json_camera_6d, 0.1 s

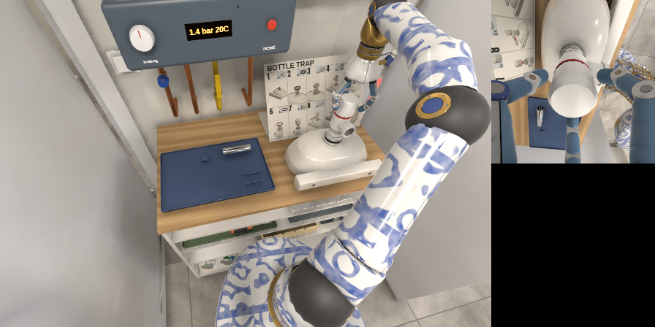R 317 -189 707, 1 61 79, -11 78 -61, 68, tips 0 -42 146, 36 20 147, -36 20 146. Base. Camera 714, 0 -61 -80
{"arm": {"position": [0.317, -0.189, 0.707], "rotation": [0.994, 0.084, -0.074, -0.112, 0.784, -0.610], "gripper": 0.068, "thumb": [0.000, -0.042, 0.146], "index": [0.036, 0.020, 0.147], "middle": [-0.036, 0.020, 0.146]}, "base": [0.000, 0.000, 0.000]}

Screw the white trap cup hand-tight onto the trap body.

{"arm": {"position": [0.316, -0.189, 0.707], "rotation": [0.994, 0.084, -0.074, -0.112, 0.784, -0.610], "gripper": 0.067, "thumb": [0.000, -0.040, 0.146], "index": [0.034, 0.020, 0.147], "middle": [-0.035, 0.020, 0.146]}, "base": [0.000, 0.000, 0.000]}
